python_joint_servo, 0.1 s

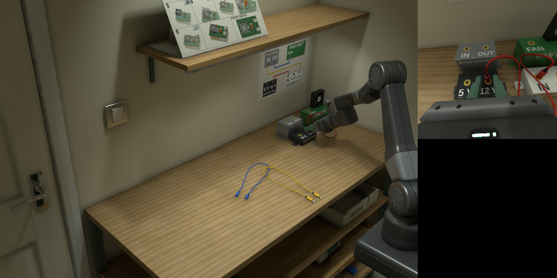R joints 32 46 75 75 27 -92, 686 -294 60, 83 0 -56, 0 -100 0, 26. Torso joints 413. Base. Camera -373 1338 1021, 64 -60 -48, -68 -73 0
arm.servo_j([0.555, 0.806, 1.302, 1.307, 0.470, -1.609])
arm.gripper.move(0.026)
torso.move(0.413)
base.move(0.000, 0.000, 0.000)

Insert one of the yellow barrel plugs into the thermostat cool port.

arm.servo_j([0.566, 0.742, 1.360, 1.295, 0.480, -1.602])
